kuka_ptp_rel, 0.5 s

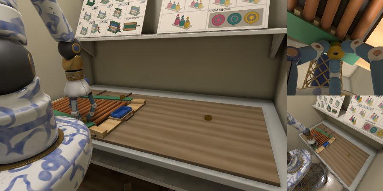R joints -51 23 -32 142 33 22 86, 325 101 857, 0 0 -100, -13 -99 0, 21, tips 0 -18 147, 16 9 146, -17 9 146. Torso joints 538. Base. Camera -132 -392 1147, 84 43 -32, 44 -90 -5

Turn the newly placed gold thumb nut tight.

PTP_REL {A1 -10.49, A2 3.74, A3 -11.88, A4 0.04, A5 12.39, A6 3.80, A7 39.94}
GRIP(23.5)
SET_thumb({thumb_x 0.0, thumb_y -8.4, thumb_z 2.5})
SET_index({index_x 9.7, index_y 2.7, index_z 3.8})
SET_middle({middle_x -9.5, middle_y 4.4, middle_z 3.1})
